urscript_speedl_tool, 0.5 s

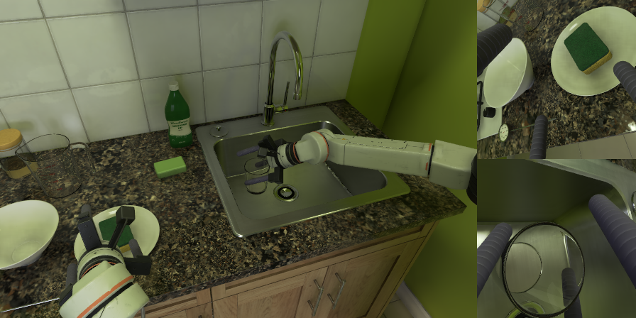R 36 679 773, -76 57 31, -53 -82 22, 90. L -268 523 379, -43 49 76, 87 44 21, 116. Camera 1583, 0 64 77, 100 0 0

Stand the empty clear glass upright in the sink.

speedl(in_tool([-0.017, -0.093, 0.061, 0.00, 0.00, 0.00]), a=5) # right
rq_move(79) # right
speedl(in_tool([0.000, 0.000, 0.000, 0.00, 0.00, 0.00]), a=5) # left
rq_move(0) # left
